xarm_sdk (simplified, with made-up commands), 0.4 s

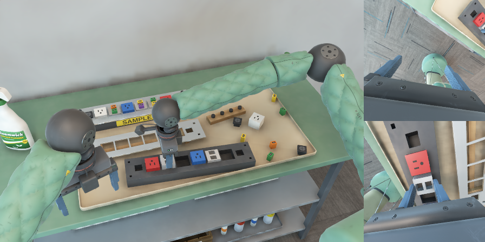R 715 40 71, 0 0 -100, 93 -38 0, 44. L 544 345 313, 0 0 -100, 0 -100 0, 110. Camera 52 432 1004, 59 -40 -70, -55 -83 1
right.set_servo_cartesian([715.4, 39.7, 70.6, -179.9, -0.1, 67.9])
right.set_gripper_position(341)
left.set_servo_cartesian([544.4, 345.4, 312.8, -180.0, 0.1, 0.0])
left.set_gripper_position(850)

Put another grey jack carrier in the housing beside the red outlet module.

right.set_servo_cartesian([715.6, 39.5, 60.0, -180.0, -0.1, 67.9])
right.set_gripper_position(239)
left.set_servo_cartesian([544.2, 345.5, 312.8, -179.9, 0.1, 0.0])
